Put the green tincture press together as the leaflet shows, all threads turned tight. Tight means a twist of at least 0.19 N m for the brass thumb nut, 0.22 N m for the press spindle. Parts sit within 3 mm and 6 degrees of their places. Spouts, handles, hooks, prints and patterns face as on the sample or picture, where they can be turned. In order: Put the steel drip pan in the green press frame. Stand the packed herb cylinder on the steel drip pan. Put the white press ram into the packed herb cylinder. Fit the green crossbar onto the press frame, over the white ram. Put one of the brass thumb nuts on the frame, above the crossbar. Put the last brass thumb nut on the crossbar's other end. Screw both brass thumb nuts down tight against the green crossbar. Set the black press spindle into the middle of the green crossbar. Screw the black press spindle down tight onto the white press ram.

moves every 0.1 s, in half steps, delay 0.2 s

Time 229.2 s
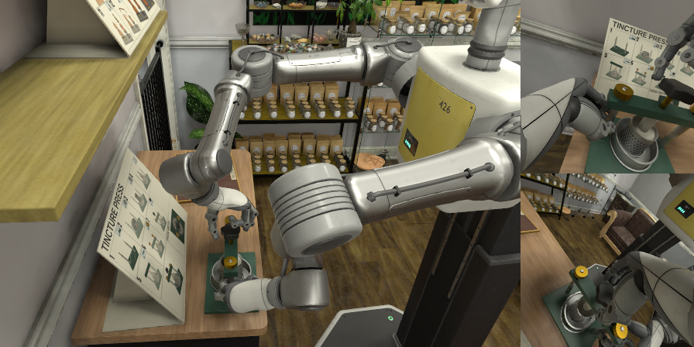C534 R486660431499600501588500548061t512512634i525590636m507589635r489543571e499581488 L488687410469564570592500540008t516463634i526439636m507438635r489454560e522579351

Rt500501500e502540508 Lt494488496
Rt501504500i500497500m500496500 Lt494488496
Rt501508501i500493500m500493500 Lt494486495i498510496
Rt502510501i500490500m500490500 Lt494488496i498508497
R504498501500502500500t502511500i500489500m500489500 Lt494488496
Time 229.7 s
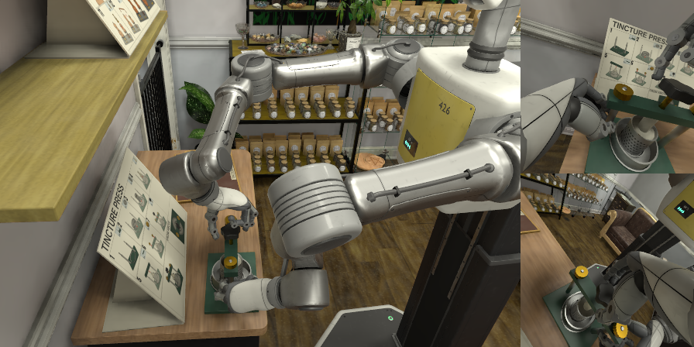C534 R486660431499600501588500548059t513513634i525589636m507589635r489543571e499586490 L488687410469564570592500540008t516463634i526439636m507438635r489454560e522579351

Rt500500499i500499500m500499500 Lt494488496
Rt500503499i500499499m500498499r500500499 Lt494488496
R502498502498528500500t500509498i500498499m500496498r500500497 Lt494488496
R502498502498572500500t501513498i500495499m500494498 Lt494488496
R503500503498600500500t500512498r500500497 Lt494487496i498509497
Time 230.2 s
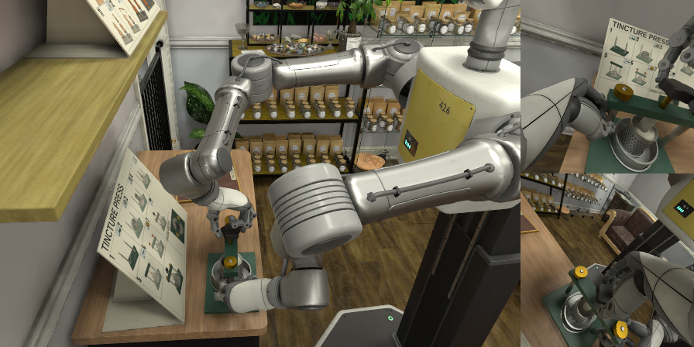C534 R486661431499600501590500544043t514521634i525580635m507581635r489544571e499586492 L488687410469564570592500540008t516463634i526439636m507438635r489454560e522579351

R505498503498610500500t501513498i499493499m500493499r500500497 Lt494488496i498508497
R505498503498612500500t500513498r500500497 Lt494488496
R502500502498612498500t501513498m500492499r500500497 Lt494488496
R502500502498612498500t500513497r500501497 Lt494488496m500504499
R502500502498612500500t500513497i499493499r500501497e520474588 Lt494488496
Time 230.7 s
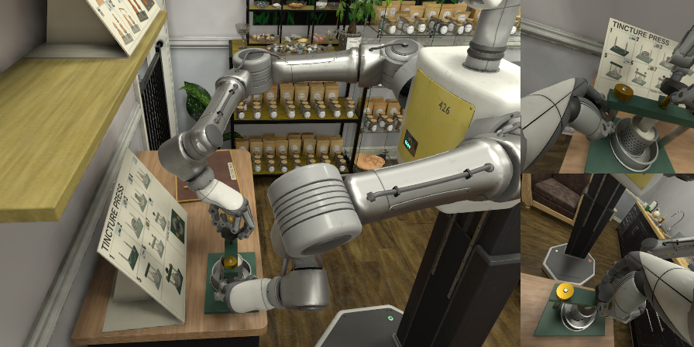C534 R486661431499600501588502452039t514524634i526578635m507579635r489544566e501588517 L488687410469564570592500540008t516463634i526439636m507438635r489454560e522579351

R502500502498602500500t500513497r500501497 Lt494486495i498509496m500505498
R500500502498584500500t500512498 Lt495484494i498511496m499507497
R500500500498574502500t500512498r500501498 Lt495482493i497512495m499508496
R502500500498574502500t500512498 Lt495483494m499508497
R502500500498574500500t500512498r500501499 Lt495483494
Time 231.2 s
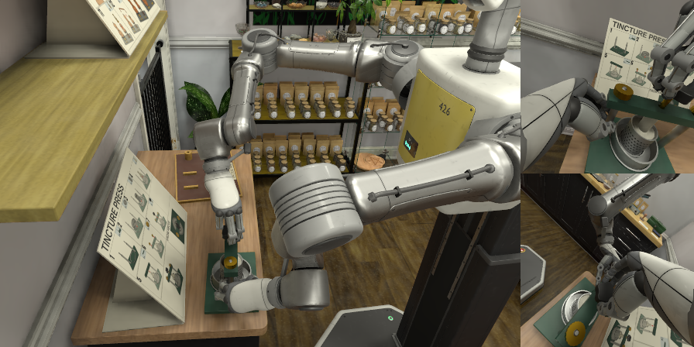C534 R486661430501600502515502401038t514525634i526579635m507579636r489545562e505579533 L488687410469564570592500540007t517462633i527439636m507437635r489454560e522579351

R502500500498576500500t500513498r500501499 Lt495483494
R502500500498586502500t500513497 Lt494486495i498510497m500506498
R500500500498600502500t500513497 Lt494489496i498508497m500505498
R500500500500608502500t500513497 Lt494489496
R498500500500612502500t500513498 Lt494488496i498509497
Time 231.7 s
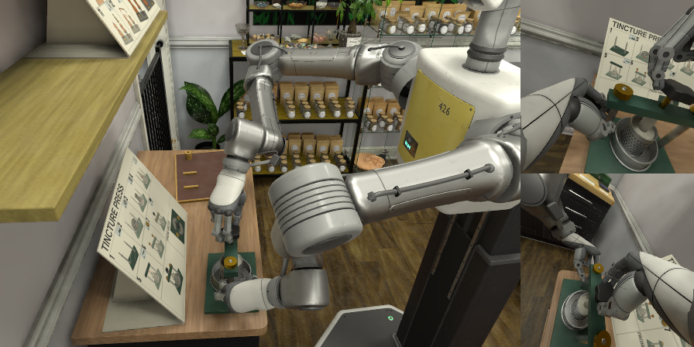C534 R487661430501600501443502418038t514524634i526578635m507579636r489546560e509599537 L488687410469564570592500540007t517462633i526439636m507437635r489454560e522579350

R498500500500612502500t500513498e490558410 Lt494485495i498510496m499506497
R498500500502610502500t500513497 Lt495483494i498511496m499507497
R500500502502582502500t501514497m500494498 Lt494485495i498510497m500506498
R500498502502536502500t501515497i499495499 Lt494487496i498508497m500505498
Rt501515497 Lt494488496m500504498
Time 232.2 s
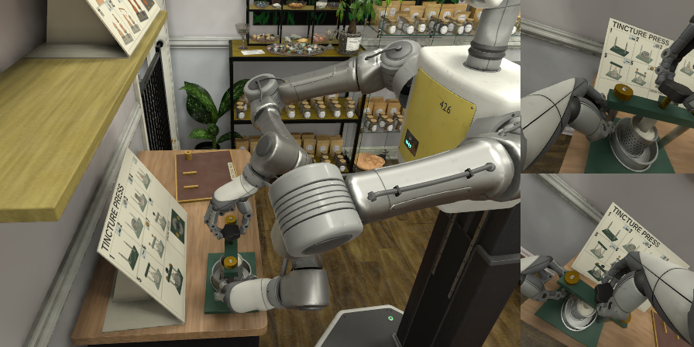C534 R486661430502600499400502506038t514523634i526577635m507578635r489546560e508616517 L488687410469564571592500540007t516462633i527440636m506438635r489454560e521579351

R501498504502500502500t501513497m500495498 Lt494488496
Rt501515497 Lt494488496
R502498502500500500500t501515497 Lt494488496
Rt501515497 Lt494488496
Rt501515497 Lt494488496
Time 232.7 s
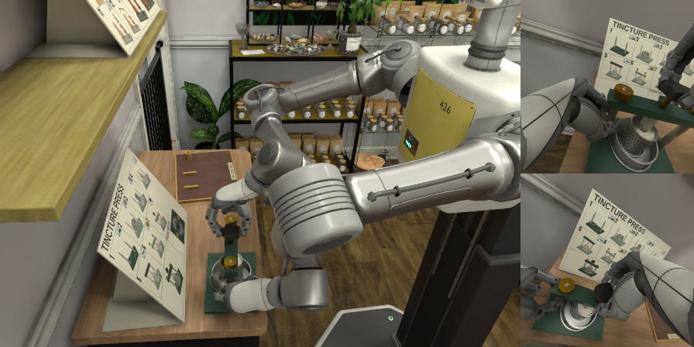C534 R486661430501600499401501516038t514523634i526577635m507578635r489546560e508616515 L488687410469564571592500540008t516463634i527440636m507438635r489454560e522579351

Rt501514497 Lt494488496
Rt501514497i498494499 Lt494488496
R502498502500500500500t501514497 Lt494488496
Rt501514497 Lt494488496m500504499
Rt501514497 Lt494488496
Rt501514497 Lt494488496
Rt500509498i499496499m500496499 Lt494488496
